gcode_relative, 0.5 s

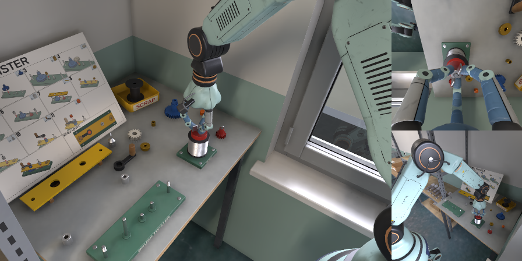R 496 -31 114, 1 0 -100, 98 -22 1, 16, tips 0 -14 146, 11 8 146, -16 11 146. Base. Camera 24 407 660, 56 -51 -66, -62 -78 7

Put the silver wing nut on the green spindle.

G91 G1 X0.0 Y0.0 Z0.0 A0.0 B0.0 C0.0 S57.5
M100 (thumb) 0.0 -21.6 1.3
M100 (index) 27.7 15.3 1.5
M100 (middle) -24.6 13.9 1.6
